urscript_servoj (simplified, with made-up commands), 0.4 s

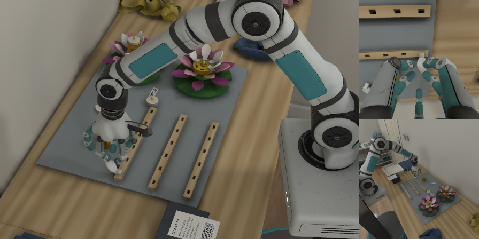R joints 7 32 101 4 44 -29, 614 -58 86, 6 4 -100, 95 32 7, 54, tips 0 -27 147, 26 -8 147, 9 13 147, -36 50 147, -16 -5 147. Torso joints 622. Base. Camera 429 962 1246, 0 -71 -71, -100 -3 3
servoj([0.1277, 0.5630, 1.7654, 0.0666, 0.7605, -0.4999])
rq_move(168)
set_thumb([0.000, -0.027, 0.147])
set_index([0.026, -0.008, 0.147])
set_middle([0.009, 0.013, 0.147])
set_ring([-0.036, 0.050, 0.147])
set_little([-0.016, -0.005, 0.147])
set_torso([0.622])
set_base([0.000, 0.000, 0.0000])

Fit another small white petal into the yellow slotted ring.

servoj([0.0825, 0.5880, 1.7377, -0.0020, 0.8133, -0.4324])
set_index([0.025, -0.008, 0.147])
set_base([0.000, 0.000, 0.0002])
